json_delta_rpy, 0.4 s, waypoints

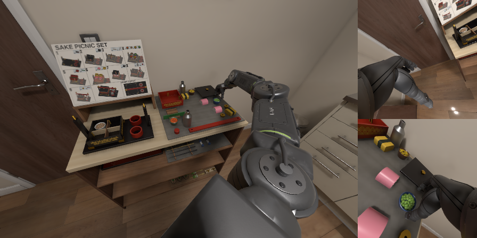R 457 -741 884, 0 0 -100, 91 -41 0, 42, tips 12 2 104, 12 76 105, 5 37 62, -8 34 55, -18 33 50. L 428 341 1163, 0 0 -100, -100 0 0, 81, tips 13 10 103, 18 -89 104, 3 -90 105, -11 -90 102, -24 -88 86. Base. Head -42 43. Camera 114 -57 1330, 54 -50 -68, -67 -74 0

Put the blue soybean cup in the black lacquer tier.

{"right": {"position": {"x": -0.5, "y": 2.9, "z": -27.5}, "thumb": {"thumb_x": 0.0, "thumb_y": 0.2, "thumb_z": 0.0}, "index": {"index_x": 0.1, "index_y": -0.2, "index_z": 0.0}, "middle": {"middle_x": 0.0, "middle_y": 0.1, "middle_z": 0.0}, "ring": {"ring_x": -0.1, "ring_y": 0.1, "ring_z": -0.4}, "little": {"little_x": 0.3, "little_y": 0.0, "little_z": 0.0}}, "left": {"position": {"x": 0.0, "y": -0.1, "z": 0.0}, "rotation": {"roll": -0.1, "pitch": 0.0, "yaw": 0.0}}, "base": {"forward": 0.1, "left": 0.1, "turn_left": 0.0}, "head": {"pan": 0.1, "tilt": 0.0}}
